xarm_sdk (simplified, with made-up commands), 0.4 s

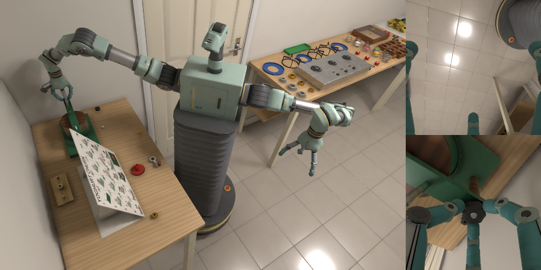R 108 -772 184, 0 0 -100, -68 -74 0, 28, tips 0 -21 147, 19 11 147, -19 11 147. L 241 441 286, 1 0 -100, 0 -100 0, 142, tips 0 82 147, 71 -41 147, -71 -41 147. Base. Camera 994 133 1113, -67 -11 -73, -23 97 7
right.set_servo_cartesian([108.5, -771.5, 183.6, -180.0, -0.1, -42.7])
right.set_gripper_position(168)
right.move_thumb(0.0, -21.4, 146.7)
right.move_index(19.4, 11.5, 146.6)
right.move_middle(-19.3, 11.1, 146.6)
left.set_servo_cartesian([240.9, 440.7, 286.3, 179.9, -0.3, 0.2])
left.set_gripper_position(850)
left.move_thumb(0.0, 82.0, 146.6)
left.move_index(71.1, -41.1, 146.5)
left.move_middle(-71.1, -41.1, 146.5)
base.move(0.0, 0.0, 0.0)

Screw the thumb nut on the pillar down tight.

right.set_servo_cartesian([108.4, -772.2, 183.1, -180.0, 0.0, -56.0])
right.set_gripper_position(70)
right.move_thumb(0.0, -13.1, 142.3)
right.move_index(6.6, 3.5, 140.3)
right.move_middle(-7.2, 4.8, 140.2)
left.set_servo_cartesian([240.9, 440.3, 286.5, 179.9, -0.3, 0.2])
base.move(0.1, 0.0, 0.0)
